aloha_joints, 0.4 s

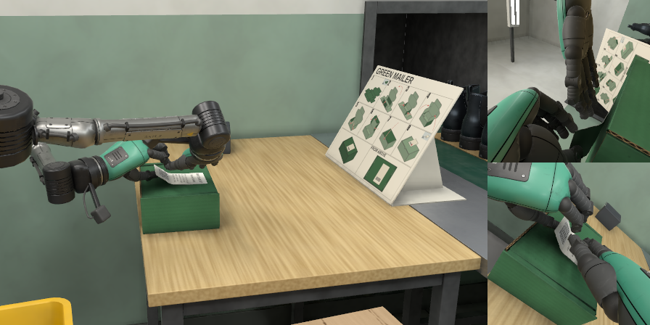R joints 80 27 -68 47 113 -75 -81, 626 -129 823, 1 15 -99, 0 99 15, 30, tips 55 104 74, 27 144 97, 4 153 102, -18 145 98, -40 124 84. L joints 55 -3 -81 74 -51 -103 62, 569 -29 859, 61 65 -45, -66 10 -75, 16, tips 15 -30 124, 21 -62 126, 4 -62 125, -12 -63 122, -27 -65 109. Torso joints 201. Base. Camera 484 -1168 1211, 22 93 -29, 97 -23 0
[0.963, -0.057, -1.412, 1.294, -0.887, -1.790, 1.086, 0.17, 0.015, -0.030, 0.124, 0.021, -0.062, 0.126, 0.004, -0.062, 0.125, -0.012, -0.063, 0.122, -0.027, -0.065, 0.109, 1.395, 0.478, -1.188, 0.827, 1.981, -1.313, -1.408, 0.31, 0.055, 0.104, 0.074, 0.027, 0.144, 0.097, 0.004, 0.153, 0.102, -0.018, 0.145, 0.098, -0.040, 0.124, 0.084, 0.201, 0.000, 0.000, 0.000]

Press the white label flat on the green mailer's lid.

[1.005, -0.056, -1.467, 1.301, -0.827, -1.830, 1.107, 0.18, 0.015, -0.029, 0.125, 0.021, -0.062, 0.126, 0.004, -0.062, 0.125, -0.012, -0.062, 0.122, -0.027, -0.065, 0.109, 1.372, 0.470, -1.190, 0.824, 1.975, -1.286, -1.414, 0.31, 0.055, 0.104, 0.074, 0.027, 0.143, 0.097, 0.004, 0.153, 0.102, -0.018, 0.144, 0.098, -0.040, 0.125, 0.084, 0.201, 0.000, 0.000, 0.000]
